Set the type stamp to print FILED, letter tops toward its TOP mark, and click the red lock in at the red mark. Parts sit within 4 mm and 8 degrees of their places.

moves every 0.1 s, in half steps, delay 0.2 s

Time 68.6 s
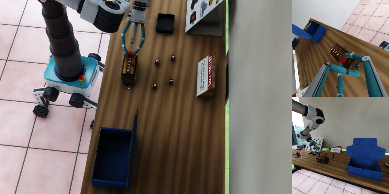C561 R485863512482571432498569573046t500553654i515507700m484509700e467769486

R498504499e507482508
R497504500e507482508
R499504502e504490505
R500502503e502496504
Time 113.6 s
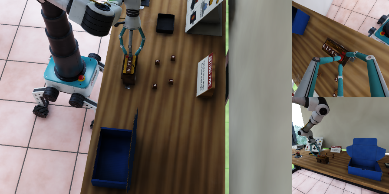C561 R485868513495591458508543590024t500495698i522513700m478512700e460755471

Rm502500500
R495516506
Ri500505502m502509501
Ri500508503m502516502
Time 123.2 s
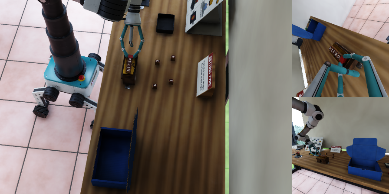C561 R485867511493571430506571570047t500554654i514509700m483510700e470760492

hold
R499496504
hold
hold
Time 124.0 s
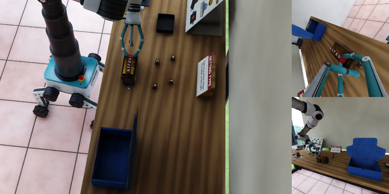C561 R485866511493571430506571570047t500554654i514509700m483510700e470759491

R498470506
R500460507
R500456507
R499466504
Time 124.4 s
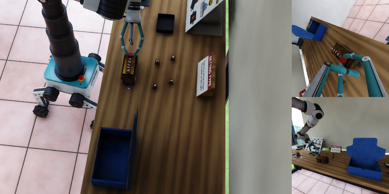C561 R485863512493571430506571571047t500554654i514509700m483510700e470758491

R499480504
R499492502
hold
hold
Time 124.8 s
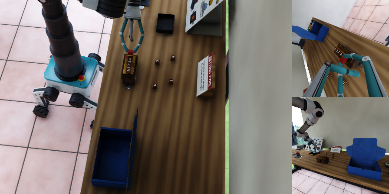C561 R485858512493571430506571571047t500554654i514509700m483510700e470754490

hold
R502500504500500510500
R505504504502500521500
R508508503503500527500
R508512503501500526500
R505508504501500516500
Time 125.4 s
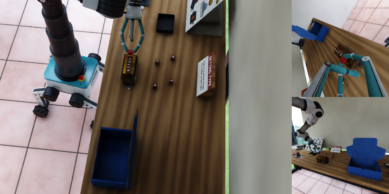C561 R485858512489571430503571571047t500554654i514509700m483510700e470755491

hold
R498500503500500503500
hold
R499498502
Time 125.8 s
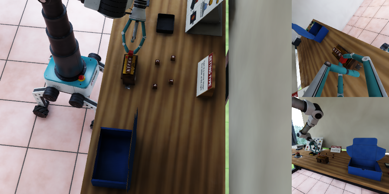C561 R486860512481569430495570571047t500554654i514509700m483510700e471757493

hold
R499502502499504494500
R496510502498510489500
R494516498498512486500
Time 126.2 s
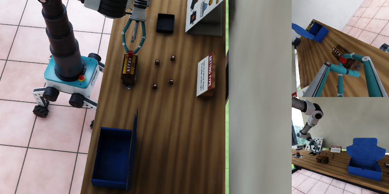C561 R486860512481569431494570571047t500554654i514509700m483510700e471757493

R497516498e498506496
R497512498e500502500
R498508499
R498504499500502500500
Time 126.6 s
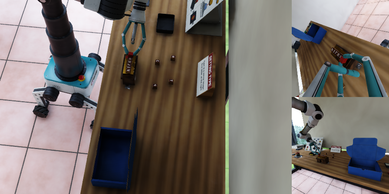C561 R485862512481570431503571571047t500554654i514509700m483510700e471759492

R498504499
R498504499
R499504502
R500502503
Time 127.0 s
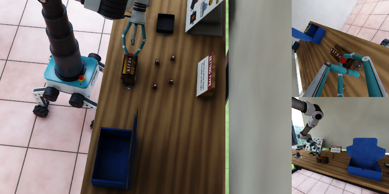C561 R485864511481570431504570571047t500554654i514509700m483510700e471759492

R502500504501500496500
R500500503499500492500
R496500502498500486500
R493502502497500483500
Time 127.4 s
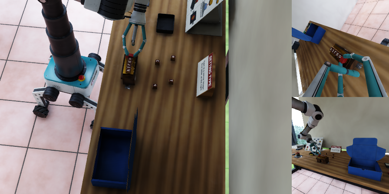C561 R485865511482570431505570571047t500554654i514508700m483510700e471759492

R492502504499500482500
R490504503499500484500
R490506503499500484500
R492504504499500487500
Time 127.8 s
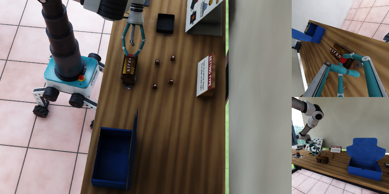C561 R485866511488571431511570570047t500554654i514508699m483511700e470759492

R495502504
hold
hold
Ri505503500m497501498
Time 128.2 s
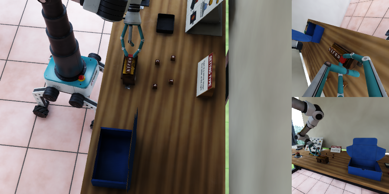C561 R484867511493572431516570570047t500554654i514508699m483511700e470760491

Ri509505500m495501498
Ri511506500m494501497
Ri504502500m498500500
Ri498499500m502500501
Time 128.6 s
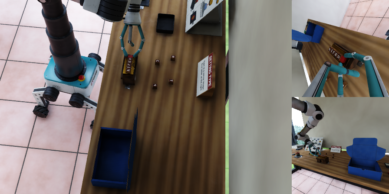C561 R484867511493572431516570570054t500554654i520512700m480511699e470760491

Ri496498500
hold
Ri498499500
hold
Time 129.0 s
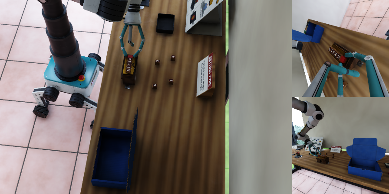C561 R484867511493572431516570570054t500554654i520511699m480511699e470760491

hold
R499492502519494501500
R500486503540490502500
R502482501550488502500
R500484500548490503500
R500488503532492501500
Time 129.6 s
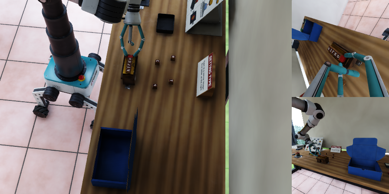C561 R485866512494578437514563577053t500554654i519511699m480511699e468757485

hold
hold
hold
hold
